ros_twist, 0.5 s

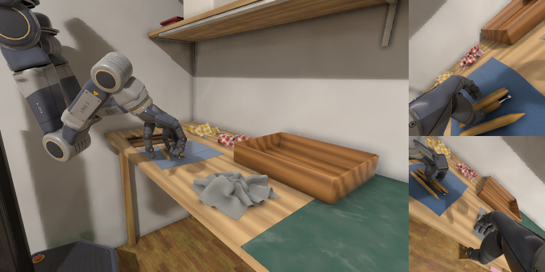R 384 -341 869, 0 0 -100, 99 14 0, 44, tips 15 18 124, 21 76 125, 4 76 125, -12 77 122, -28 79 109. L 510 -82 789, 14 0 -99, -99 -9 -14, 26, tips 15 -25 124, 24 -66 125, 7 -66 125, -10 -40 65, -22 -40 59. Base. Camera 226 -893 1070, 44 86 -27, 89 -46 1

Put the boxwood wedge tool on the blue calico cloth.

right_twist: {linear: {x: 0.000, y: 0.000, z: 0.000}, angular: {x: 0.00, y: 0.00, z: 0.00}}
right_gripper: {position: 0.044}
right_thumb: {thumb_x: 0.000, thumb_y: 0.000, thumb_z: 0.000}
right_index: {index_x: 0.000, index_y: 0.000, index_z: 0.000}
right_middle: {middle_x: 0.000, middle_y: 0.000, middle_z: 0.000}
right_ring: {ring_x: 0.000, ring_y: 0.000, ring_z: 0.000}
right_little: {little_x: 0.000, little_y: 0.000, little_z: 0.000}
left_twist: {linear: {x: -0.013, y: 0.026, z: 0.072}, angular: {x: 0.00, y: 0.01, z: 0.00}}
left_gripper: {position: 0.024}
left_thumb: {thumb_x: 0.000, thumb_y: -0.003, thumb_z: 0.000}
left_index: {index_x: 0.000, index_y: 0.000, index_z: 0.000}
left_middle: {middle_x: 0.000, middle_y: 0.000, middle_z: 0.000}
left_ring: {ring_x: 0.000, ring_y: 0.000, ring_z: 0.000}
left_little: {little_x: 0.000, little_y: 0.000, little_z: 0.000}
cmd_vel: {linear: {x: 0.000, y: 0.000}, angular: {z: 0.000}}
